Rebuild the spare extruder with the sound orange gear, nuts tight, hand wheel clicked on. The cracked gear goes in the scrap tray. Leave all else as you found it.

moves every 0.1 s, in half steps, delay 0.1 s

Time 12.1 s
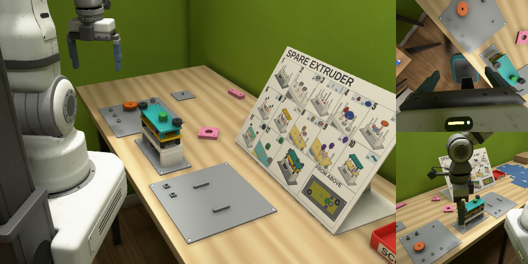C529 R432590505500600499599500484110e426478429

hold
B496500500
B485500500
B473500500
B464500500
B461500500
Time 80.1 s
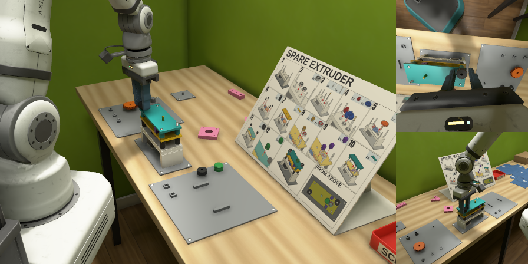C529 R462613492500600500448500585032e438485435

R500500500500616500500
R500500500500616500500
R500500500500616500500
R500498500500616500500
R502498500502616500500
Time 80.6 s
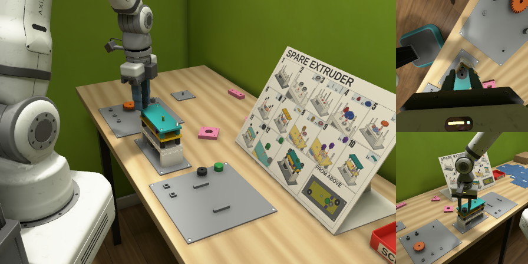C529 R462613492500600499548500588032e438485435

R502500500502616500500
R500500498500616502500
R498500500500616502500
R500500500500616500500
R500500500500616500500
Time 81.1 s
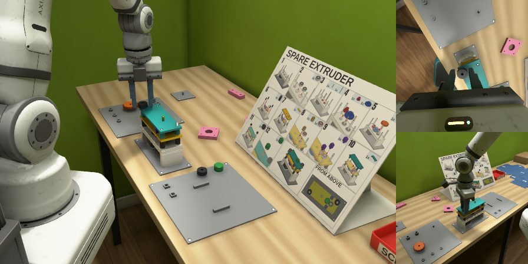C529 R463613492500600500600500503032e438485435

R500500500500616502500
R500500500500616502500
R500500500500616500500
R500500500500616500500
R500498500502616500500
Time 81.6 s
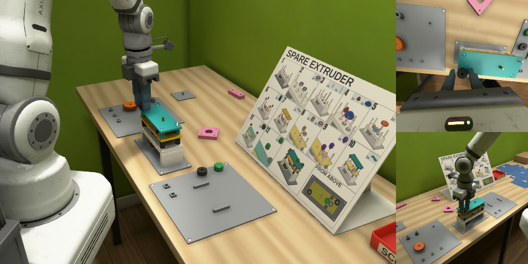C529 R463613492500600499553499415032e438485435

R500498500502616500500
R500500500500616500500
R500500500500616502500
R500500500500616500500
R500500498500616500500
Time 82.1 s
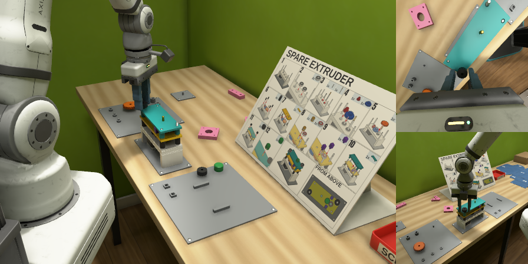C529 R463613492500600500453500412032e438485435

R498500498500616500500
R500500500500616500500
R500498500502616500500
R500500500502610500500
R500500500500570500500
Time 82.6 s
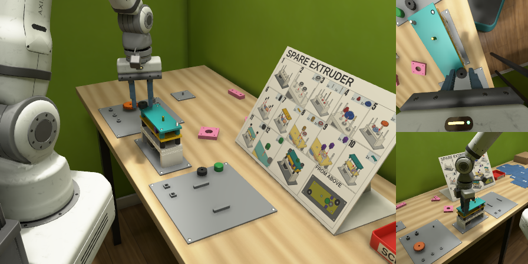C529 R462613492500600500400500495032e438485435

R500500500500528500500
hold
R500500500500500500487
R500500500
hold
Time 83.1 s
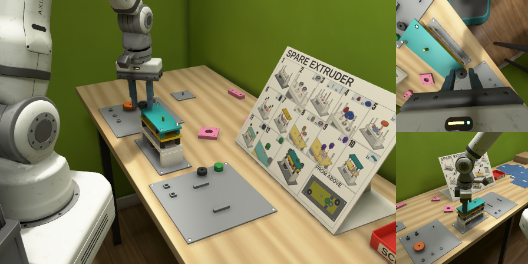C529 R463613492500600500401500517031e438485435

hold
hold
hold
R498498500500492500494
R498498500500454500500
R498498500500410500500
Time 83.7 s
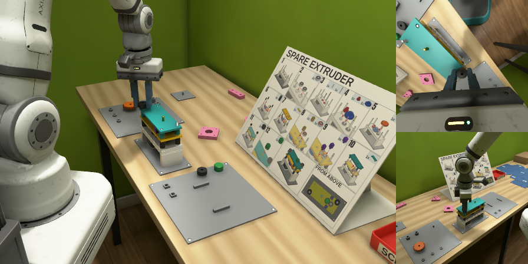C529 R463613492500600500401500515024e438485435

R498498500500388500500
R498498500500382500500
R498498500500382500500
R500498500500384500500
R500498500500384498500
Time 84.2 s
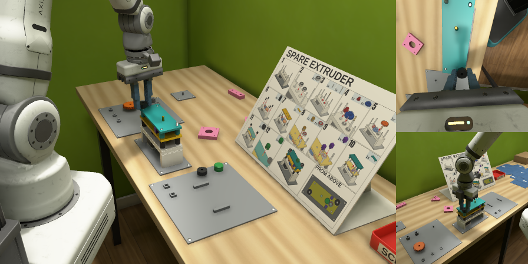C529 R463613492500600500429500430024e438485435

R500498500500384498500
R500498500500384498500
R500498500500384500500
R500498500500382500500
R500498500500384498500
